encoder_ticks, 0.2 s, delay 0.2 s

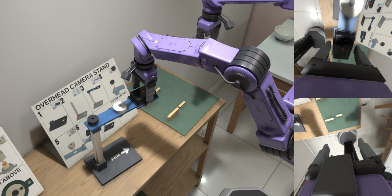R joints 151 -11 38 63 25 -107 73, 488 37 385, 0 0 -100, 0 -100 0, 94. L joints 157 16 0 83 9 -84 -78, 545 347 310, 5 1 -100, 98 -17 4, 74. Torso joints 764. Camera 13 907 1024, 48 -53 -70, -74 -68 0
3771,1917,2482,2759,2332,832,2879,94,3834,2226,2043,2990,2155,1088,1163,74,764

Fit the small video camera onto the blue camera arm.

3770,1917,2482,2758,2332,831,2879,94,3850,2215,2057,2885,2230,929,1217,74,764
